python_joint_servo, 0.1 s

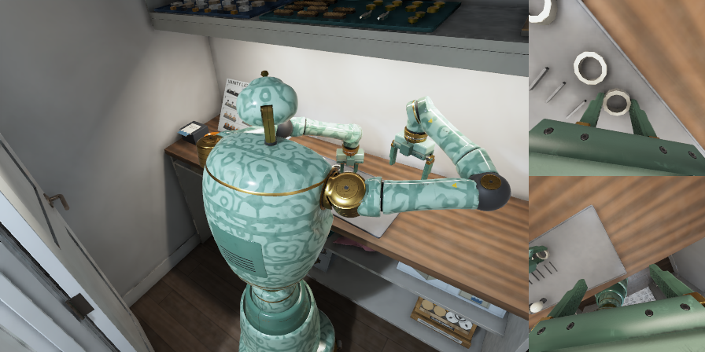R joints 127 74 -97 124 -118 129 -153, 370 -336 1087, -2 0 -100, -39 -92 1, 110. L joints 92 -12 -103 48 120 -92 113, 534 -82 860, 0 0 -100, 41 -91 0, 45. Torso joints 297. Base. Camera -541 -443 1772, 62 48 -63, 54 -83 -10
right.servo_j([2.218, 1.299, -1.694, 2.162, -2.063, 2.260, -2.663])
right.gripper.move(0.110)
left.servo_j([1.604, -0.210, -1.797, 0.845, 2.092, -1.607, 1.970])
left.gripper.move(0.045)
torso.move(0.297)
base.move(0.000, 0.000, 0.000)

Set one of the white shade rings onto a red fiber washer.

left.servo_j([1.618, -0.202, -1.792, 0.863, 2.101, -1.618, 1.982])
left.gripper.move(0.037)
